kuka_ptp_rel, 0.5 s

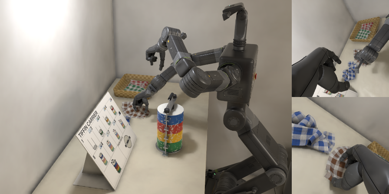R joints 76 -3 -93 74 37 -79 87, 519 121 47, 1 0 -100, 100 -4 1, 33, tips 15 14 124, 15 79 125, 6 44 74, -10 40 66, -22 39 59. L joints 140 71 -100 122 105 -73 24, 380 238 393, 7 -4 -100, -86 50 -9, 36, tips 15 -12 125, 15 -82 126, 6 -44 74, -10 -40 66, -21 -39 60. Torso joints 294. Base. Camera -140 1652 954, 34 -83 -44, -93 -38 0

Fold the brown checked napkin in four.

R: PTP_REL {A1 0.13, A2 0.25, A3 0.42, A4 -1.11, A5 1.03, A6 2.55, A7 -3.65}
R: GRIP(32.3)
